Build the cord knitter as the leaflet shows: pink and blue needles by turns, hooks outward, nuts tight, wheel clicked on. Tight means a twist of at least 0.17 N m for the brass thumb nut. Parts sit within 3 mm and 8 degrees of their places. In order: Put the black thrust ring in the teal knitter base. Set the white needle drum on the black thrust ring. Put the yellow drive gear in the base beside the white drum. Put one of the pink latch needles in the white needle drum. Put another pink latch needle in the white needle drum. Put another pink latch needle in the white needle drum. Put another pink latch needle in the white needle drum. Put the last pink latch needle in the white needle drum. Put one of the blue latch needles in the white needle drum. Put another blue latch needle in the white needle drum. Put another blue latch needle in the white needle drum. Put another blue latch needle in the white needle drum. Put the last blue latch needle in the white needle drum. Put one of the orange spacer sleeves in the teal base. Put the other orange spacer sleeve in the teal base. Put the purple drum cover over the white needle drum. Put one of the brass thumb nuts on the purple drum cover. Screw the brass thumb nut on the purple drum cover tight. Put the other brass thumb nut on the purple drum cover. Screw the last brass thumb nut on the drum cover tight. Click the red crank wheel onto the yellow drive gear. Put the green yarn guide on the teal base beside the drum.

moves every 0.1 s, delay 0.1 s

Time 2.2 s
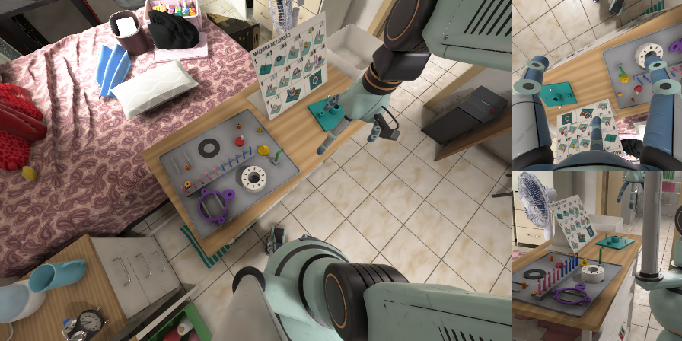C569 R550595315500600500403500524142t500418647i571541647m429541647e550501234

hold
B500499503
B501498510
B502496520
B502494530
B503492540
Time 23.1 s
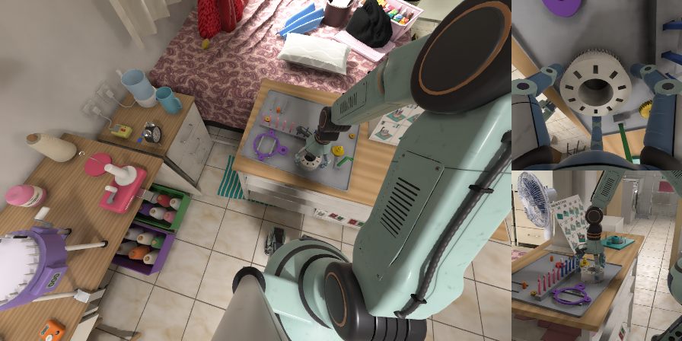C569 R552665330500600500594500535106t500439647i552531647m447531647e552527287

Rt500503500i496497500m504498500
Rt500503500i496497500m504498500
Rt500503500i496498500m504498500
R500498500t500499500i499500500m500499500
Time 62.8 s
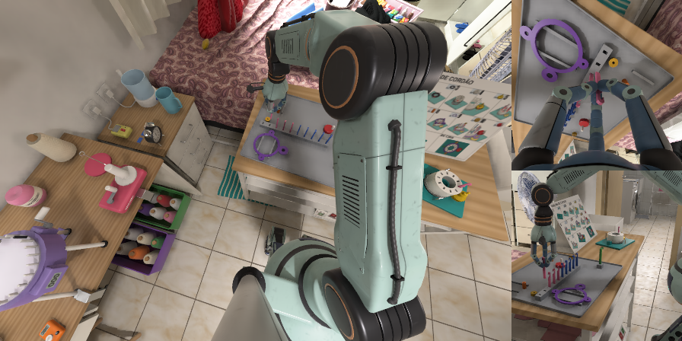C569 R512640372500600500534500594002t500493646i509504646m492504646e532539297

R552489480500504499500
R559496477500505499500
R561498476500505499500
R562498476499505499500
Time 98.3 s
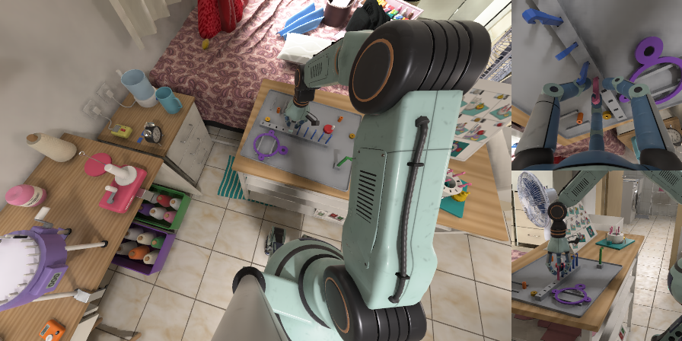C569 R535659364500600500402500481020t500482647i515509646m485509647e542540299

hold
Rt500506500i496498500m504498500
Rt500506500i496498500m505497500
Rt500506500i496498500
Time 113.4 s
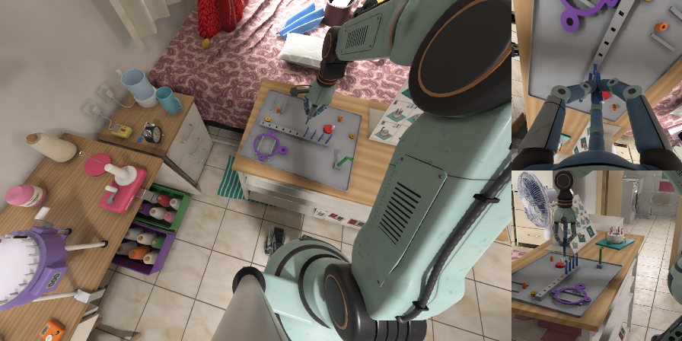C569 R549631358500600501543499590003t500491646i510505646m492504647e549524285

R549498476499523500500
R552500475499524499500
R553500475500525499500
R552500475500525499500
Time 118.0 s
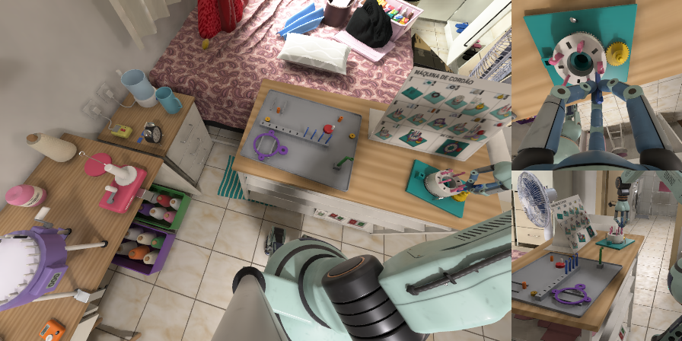C569 R688646293501600496542497409003t500491646i509506646m492504647e616545263

R500512500
R500517500
R500519500
R500516500
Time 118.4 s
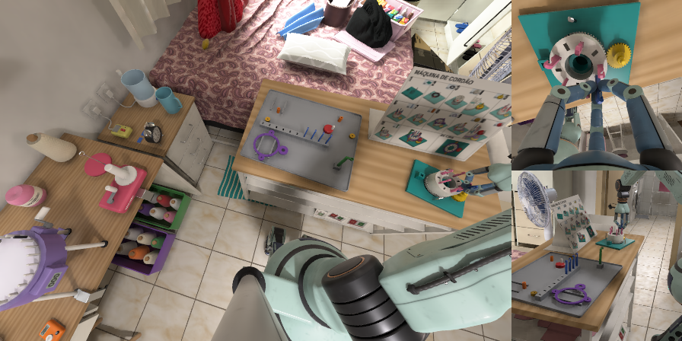C569 R688650293501600496542497409003t500491646i509506646m492504647e617548264

R500512500t500501500i495498498m505499498
Ri498499499m502500499
Rt500499500i501501500m499501500
Rt500497500i503502500m497502500
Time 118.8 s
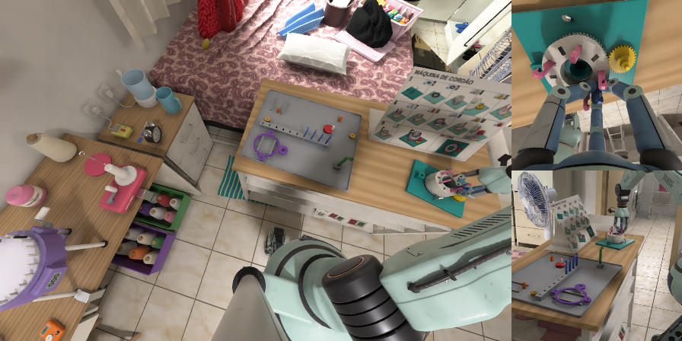C569 R688655293501600496542497409004t500491646i510505646m492504647e618550264

Rt500496500i503502500m496502500
Rm497502500
Rt500497500m497502500
hold
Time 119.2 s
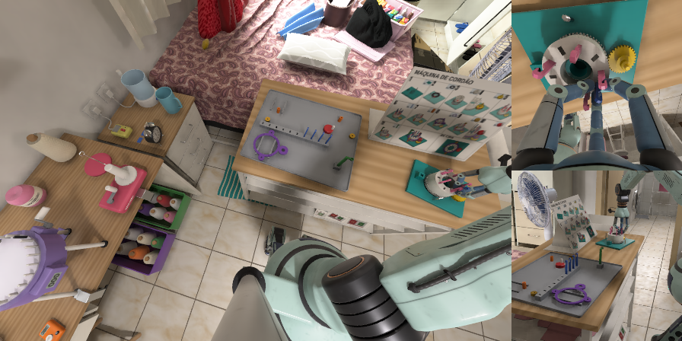C569 R688655293501600496542497409011t500487646i513507646m489506647e618550264

Rt500498500
hold
hold
R500493500
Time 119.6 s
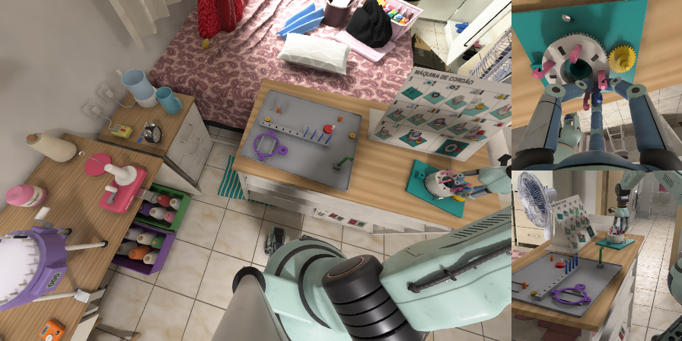C569 R688655293501600496542497409014t500485646i513508646m487508647e618550264

R500484500
R500474500
R499470501500498501500
R493472504500493501500
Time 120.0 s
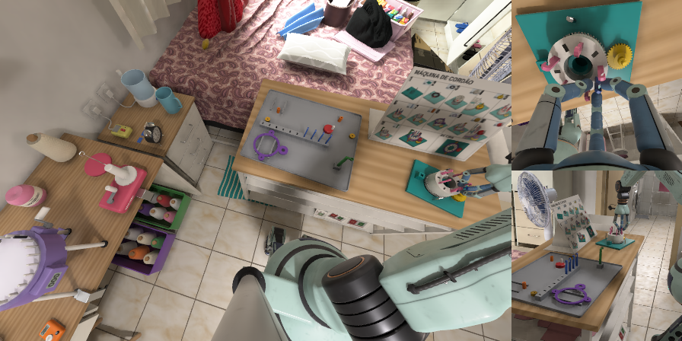C569 R688649293501600497542497409015t500485646i513508646m487508647e616547263

R484479507500486501500
R473489513500475501500
R465496518500467501500t500497500i502501500m498501500
R460500520500463501500
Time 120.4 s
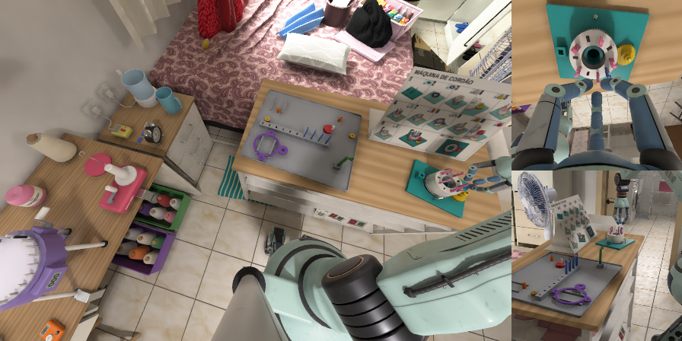C569 R681640296500600497561497421015t500485646i513508646m487508647e610539264

R458500520500461502500m498501500
R458500520500461502500
R458501520501461502500
R458501520501461502500
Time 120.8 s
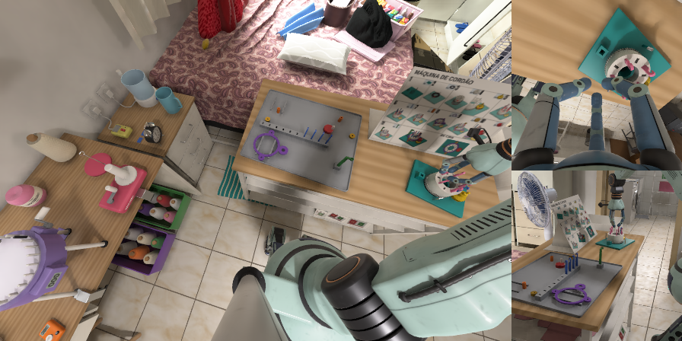C569 R663640305501600497594498467019t500482646i515509646m485509647e600532267

R459500520500461501500
R459500521500460501500
R458500521500460502500
R458501520500461502500
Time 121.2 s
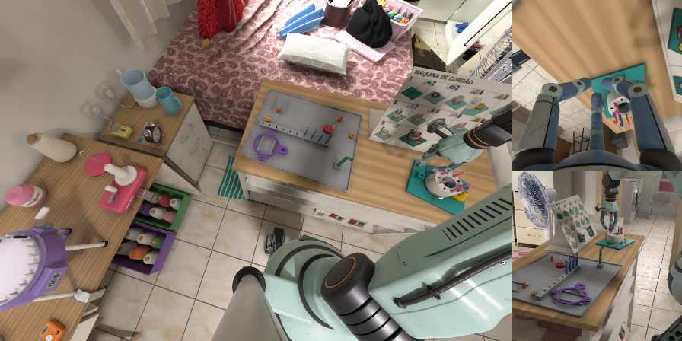C569 R645640313501600498597500526020t500482646i515509646m485509647e590526270

R458501521501461501500
R458501521501461501500
R458500521500461502500
R459500520500461502500
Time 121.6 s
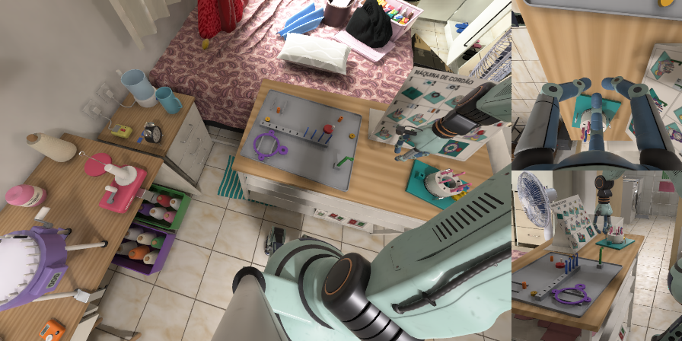C569 R626641322501600498566500575020t500482646i515509646m485509647e581523272

R459500520500461501500
R458501520501461501500
R457501521501460501500
R459500521500460501500
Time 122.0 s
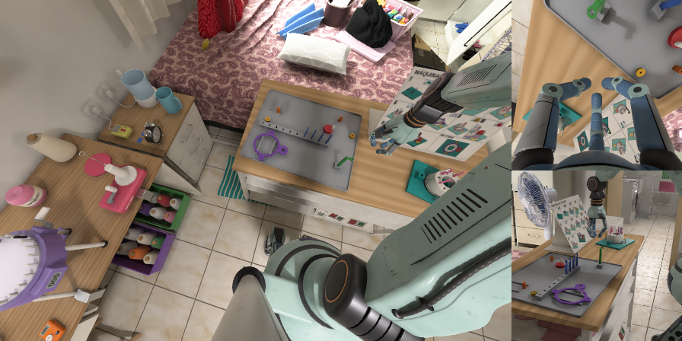C569 R608641331501600499513501599020t500482646i515509646m485509647e573522275

R459500520500461501500
R458501520500461501500
R458501521501461501500
R458501521501460501500
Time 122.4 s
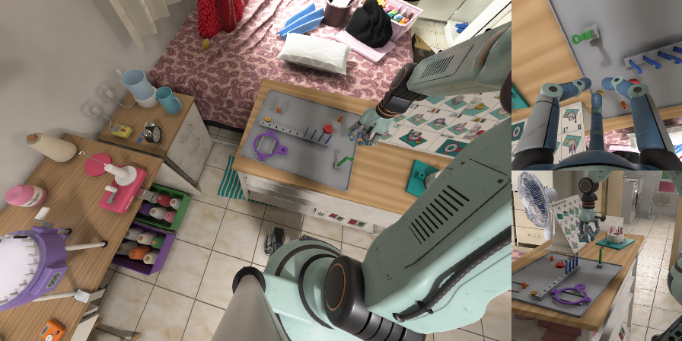C569 R590641339501600499455502589020t500482646i515509646m485509647e566522278

R458501521500461501500
R458501520500461501500
R459500521500461501500
R459500520501461501500
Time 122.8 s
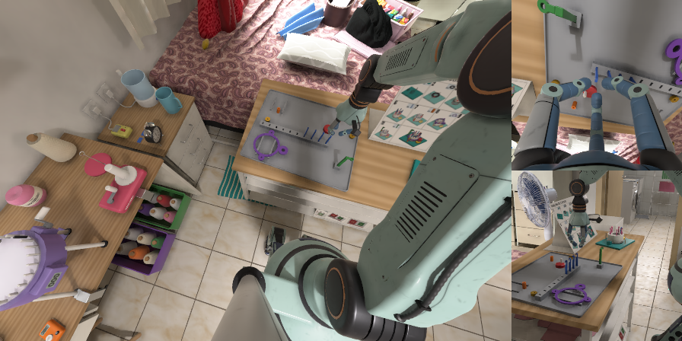C569 R572641348501600499413501549020t500482646i515509646m485509647e559523283

R460501520501462501500
R465504517501467501500
R473509513500474500500
R484513508500485500500
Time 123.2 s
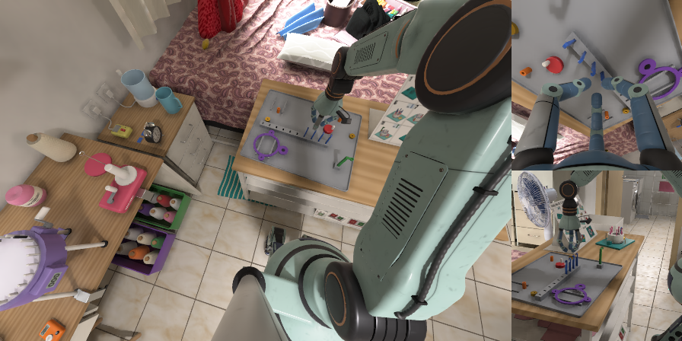C569 R555642356500600500400500496020t500482646i515509646m485509647e552527287

R493514503500494501500
R499509501501498501500
R500504500
hold
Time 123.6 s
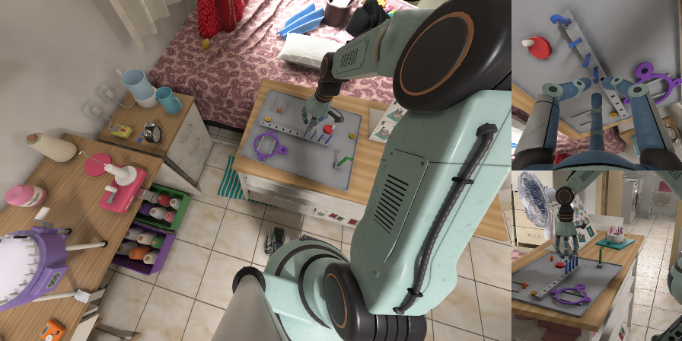C569 R550647358500600500402500481020t500482646i515509646m485509647e550530291

hold
R501505499
R502511498
R502519499
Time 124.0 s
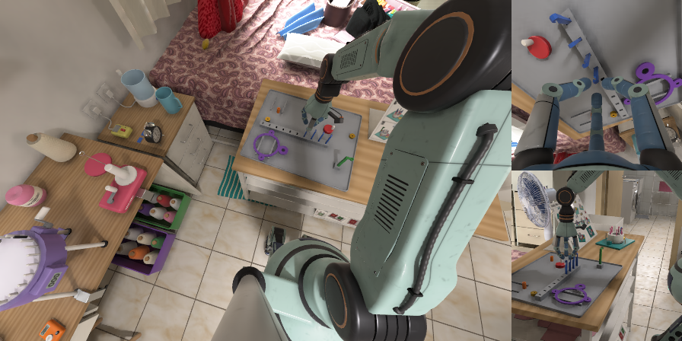C569 R550648358500600500402500481020t500482646i515509646m485509647e550530291

R501524500
R500522500
R500515500
R500507500
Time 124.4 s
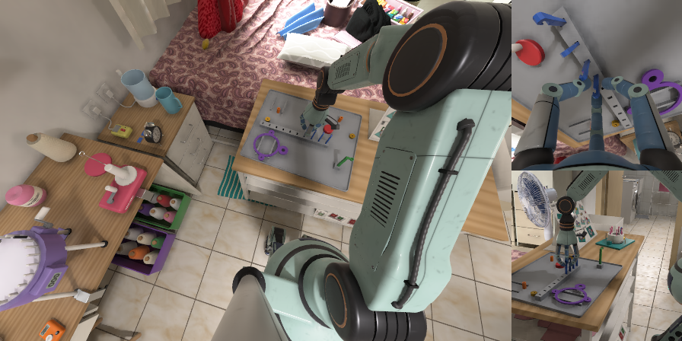C569 R551657358500600500402500481020t500482646i515509646m485509647e550535295

hold
hold
Rt500504500i496498500m504498500
hold
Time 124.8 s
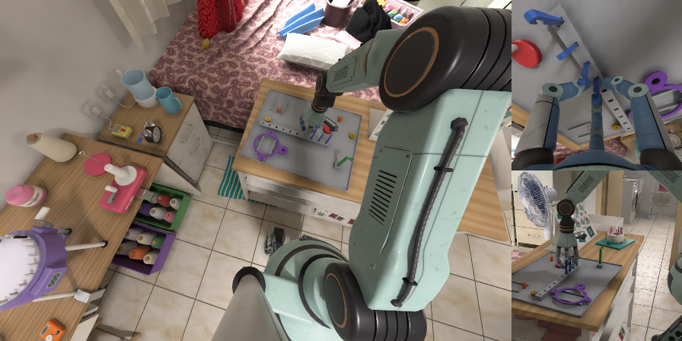C569 R551659358500600500402500481020t500482646i515509646m485509647e550536295

Rt500504500i496498500m504497500
Rt500504500i496498500m505497500
Rt500504500i496498500
Rt500504500i496498500m505497500
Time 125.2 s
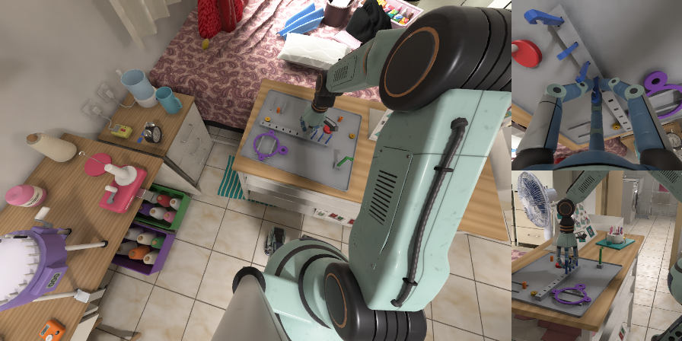C569 R551659358500600500402500481010t500487646i511506647m489506647e550535295

Ri496497500m503498500
Rt500501500i498499499m503498499
Rt500504497i494497496m507496495
Ri495497496
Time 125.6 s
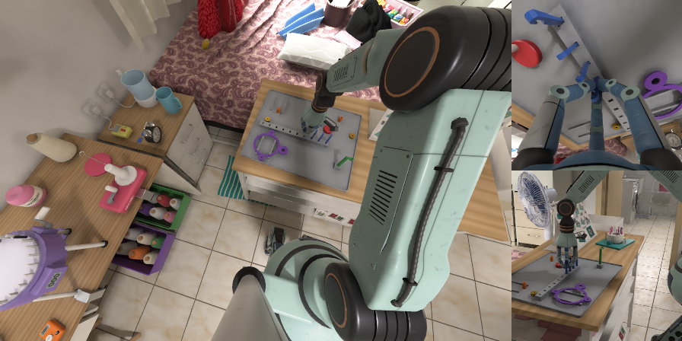C569 R551659358500600500402500481005t500489647i508505647m491505648e550535295

R500499500m506497496
R500494500i496498498m505497497
R500488500t500504499
R500480500
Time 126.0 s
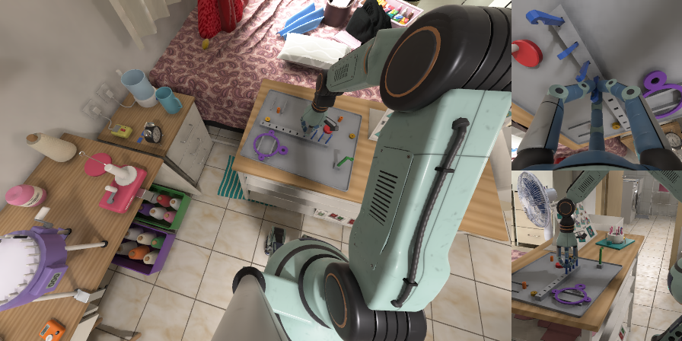C569 R551658358500600500402500481003t500489646i508504646m492505646e550535295

R499475500499500500500
R499477500
R500484500
R501492500
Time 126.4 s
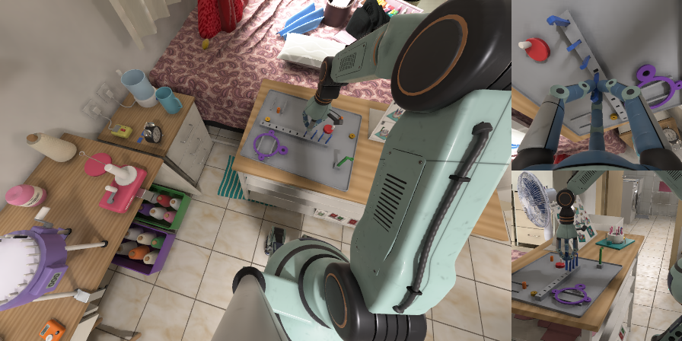C569 R550648358500600500402500481003t500489646i508505646m492505646e550530291

hold
hold
Rt500504498m504495497
R499498500
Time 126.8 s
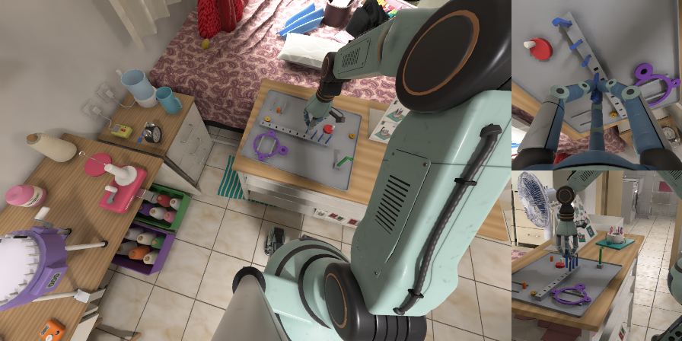C569 R551646358500600500402500481003t500489646i508505646m492505646e550529290

R500492500
R501483500500501500500
R503470499500503500500
R508463496500507500500
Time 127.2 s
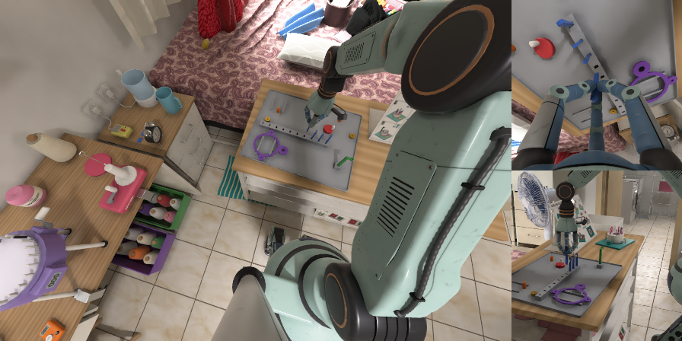C569 R551641358500600500402500482003t500489646i508505646m492504646e550528288

R519471490500516500500
R531483484500525500500
R540493480499532500500
R544498477499536500500
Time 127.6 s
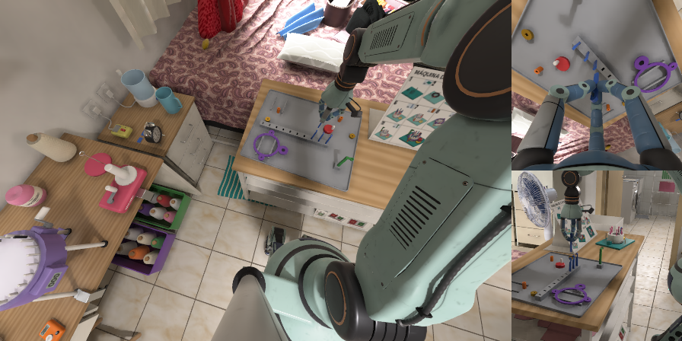C569 R561630353500600500401500511003t500489646i508505646m492504646e553521281

R545500477499537500500
R545500477499537500500
R545500477499537500500
R545500477499538500500
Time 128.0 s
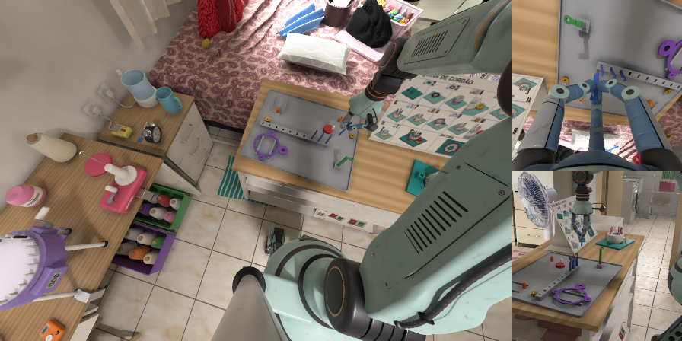C569 R581630343499600500422499562003t500489646i508504646m492504646e560518275

R544500478500537499500
R545500477499537499500
R545500476499537500500
R545500477499537500500
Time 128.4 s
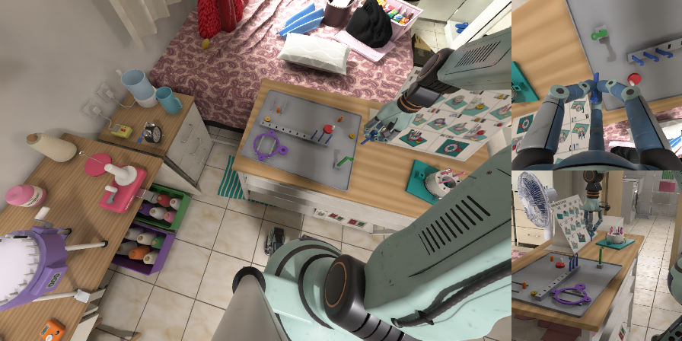C569 R600630333498600500467500594003t500489646i507504646m492504646e567517271

R545500477499537500500
R545500477499537500500i497497498
R545500477499537500500
R545500477498537499500
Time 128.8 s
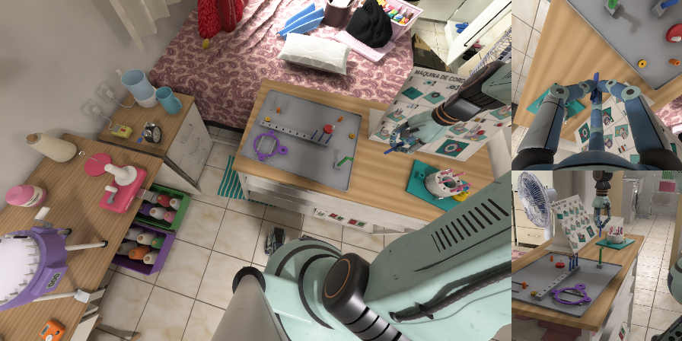C569 R620630323497600500523500597003t500489646i508504646m492504646e575518268

R545500477498537499500
R545500477499537500500
R544500477499537500500
R546500477499538500500
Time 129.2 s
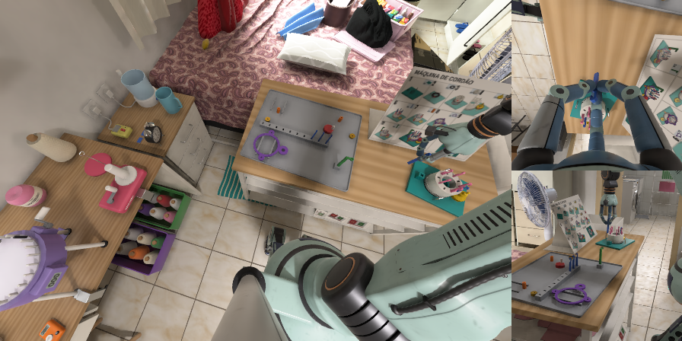C569 R640630313497600500571502570003t500489646i508504646m492504646e584521266

R545500477498537500500
R545500477498537499500
R545500477499537499500
R545500477499537500500
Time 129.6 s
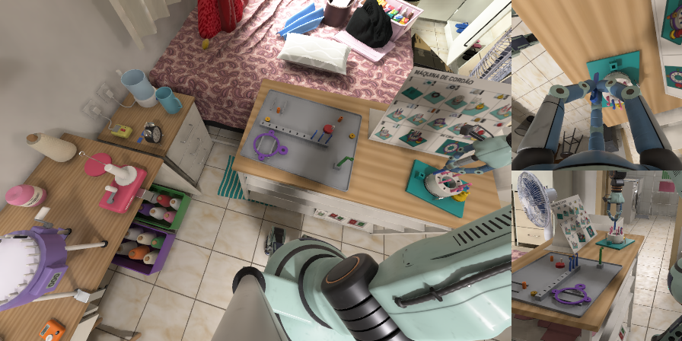C569 R659630304497600499598503522003t500489646i508504646m492504646e595526264

R541502479498534500500
R535506482498529499500t500505498i497499499m504495498
R523517489499519499500
R512526494500510499500
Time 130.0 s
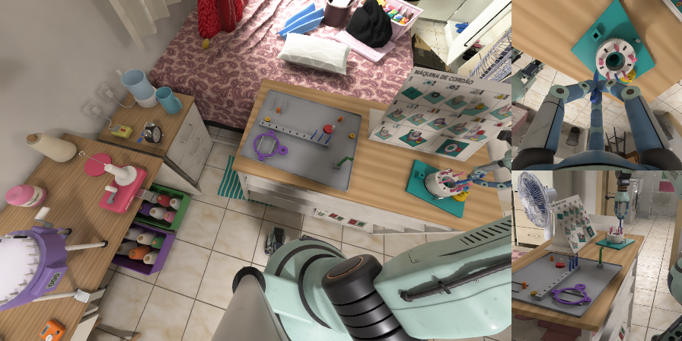C569 R676632295496600499597504475003t500489646i508504646m492504647e606533262

R504526498
R500521499
R500511500500500500500
hold
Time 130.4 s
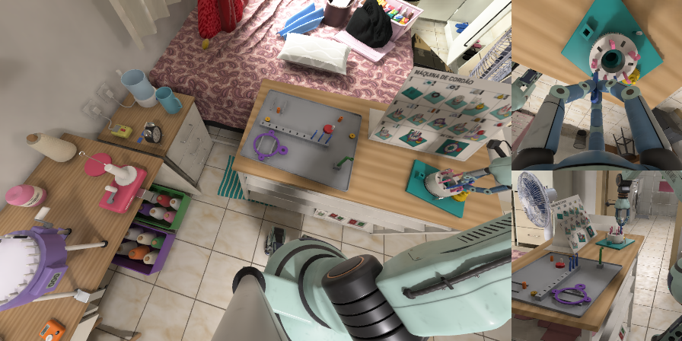C569 R678642294496600499595503470003t500489646i508504646m492504647e610538262

R500500500
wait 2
R501502501500500499500
R501504501
R500506501499499499500
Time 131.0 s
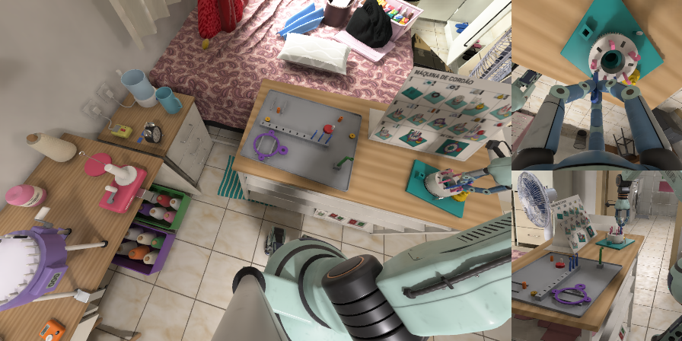C569 R678642295497600500595503470003t500489646i508504646m492504647e610539263

R500506500
R500507500500500500500
R500506500
hold
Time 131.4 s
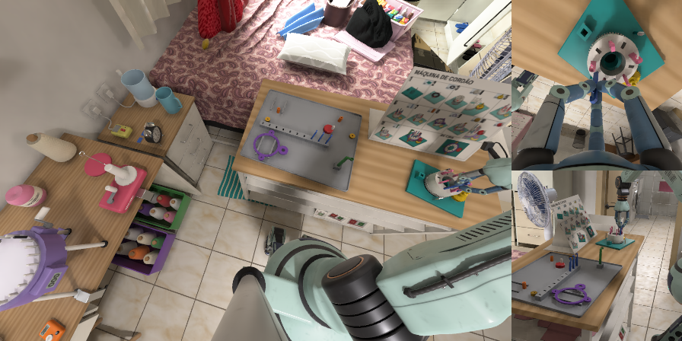C569 R678645295498600499595502470003t500490646i507504646m492504647e611540263

R500501500
hold
Ri499499499m505495496
R500499500
R500496500
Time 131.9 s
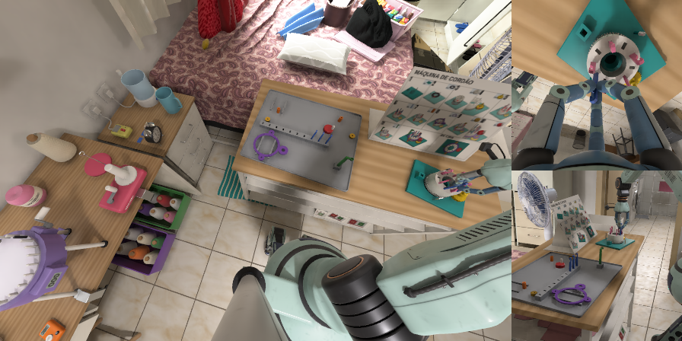C569 R678646295497600499595502470003t500490646i507504646m492504647e611540263

R500493500
R500492500
R500492500
R500495500
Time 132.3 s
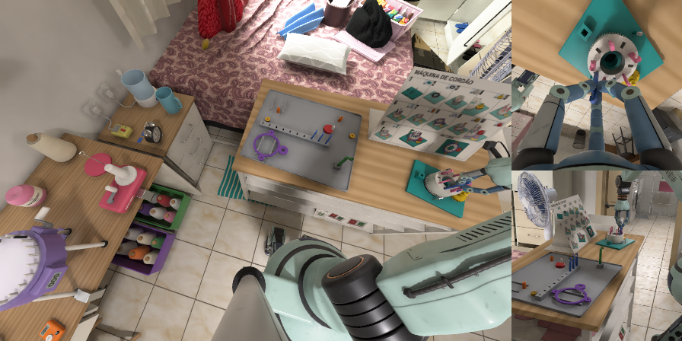C569 R678643295498600499595502470003t500490646i507504646m492504647e611539263

hold
hold
R501501499501500501500
R501502499502501502500
